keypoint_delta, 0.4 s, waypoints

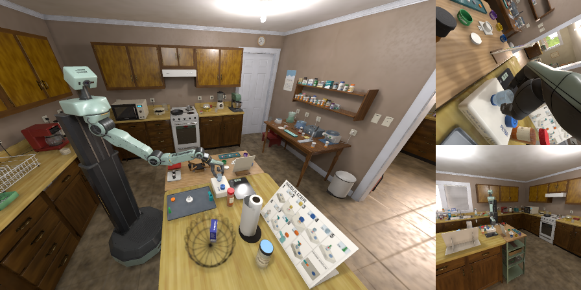R 19 796 916, 21 93 -30, 88 -4 48, 20, tips 17 30 148, 21 83 149, 8 54 76, -13 52 68. Base. Camera 1822, 1 49 87, 100 -1 0

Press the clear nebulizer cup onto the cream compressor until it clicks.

R501526500510499508483501493t507540485i507459483m500500500r500500500 B500500500
